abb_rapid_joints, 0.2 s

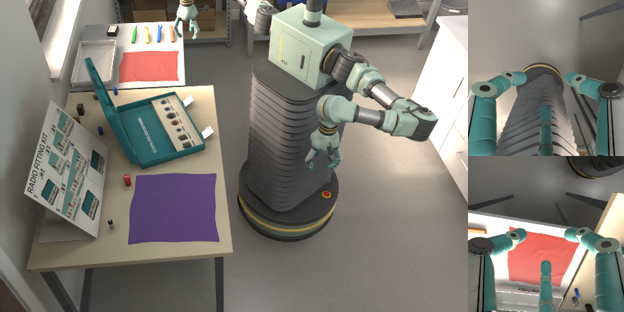R joints 98 110 -79 119 -136 138 102, 209 -556 165, 0 0 -100, 81 58 0, 61, tips 0 -39 146, 33 19 147, -33 19 147. L joints 110 77 -95 123 -121 124 -2, 352 385 174, 0 0 -100, 100 -10 0, 64, tips 0 40 147, 34 -20 147, -34 -20 147. Torso joints 296. Base. Camera 1228 937 1259, -45 -51 -73, -76 65 2
T_ROB_R: MoveAbsJ [98.4,109.8,-78.7,119.0,-136.1,138.4,101.6], vmax, fine, tool0;
T_ROB_R: g_MoveTo 61.4;
T_ROB_R: Set_thumb [0.0,-39.3,146.2];
T_ROB_R: Set_index [33.3,19.2,146.7];
T_ROB_R: Set_middle [-33.3,19.2,146.7];
T_ROB_L: MoveAbsJ [110.3,77.2,-94.7,123.4,-121.1,124.0,-1.7], vmax, fine, tool0;
T_ROB_L: g_MoveTo 63.8;
T_ROB_L: Set_thumb [0.0,39.9,146.6];
T_ROB_L: Set_index [34.5,-20.1,146.9];
T_ROB_L: Set_middle [-34.4,-20.1,146.9];
Set_torso [295.7];
Set_base [0.0,0.0,0.0];

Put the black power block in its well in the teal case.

T_ROB_R: MoveAbsJ [98.3,109.8,-78.6,119.1,-136.2,138.5,101.6], vmax, fine, tool0;
T_ROB_R: g_MoveTo 61.8;
T_ROB_R: Set_index [33.5,19.5,146.7];
T_ROB_R: Set_middle [-33.6,19.4,146.7];
T_ROB_L: MoveAbsJ [110.3,77.2,-94.7,123.4,-121.1,124.0,-1.8], vmax, fine, tool0;
T_ROB_L: g_MoveTo 64.4;
T_ROB_L: Set_thumb [0.0,39.8,146.6];
T_ROB_L: Set_index [34.8,-20.4,147.0];
T_ROB_L: Set_middle [-34.7,-20.4,147.0];
Set_base [30.1,-21.1,6.6];
